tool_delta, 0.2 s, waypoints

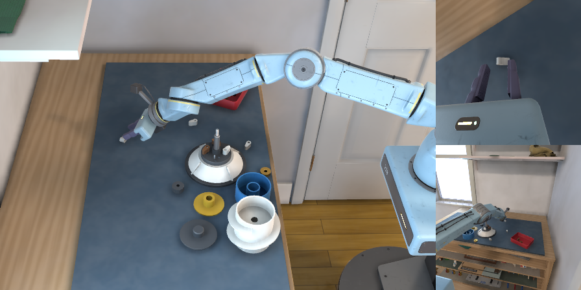R -201 1108 1227, -77 63 11, 21 9 97, 33. Base. Camera 1158, 3 69 72, 100 -4 0

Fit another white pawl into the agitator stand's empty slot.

R503499507 B500500500
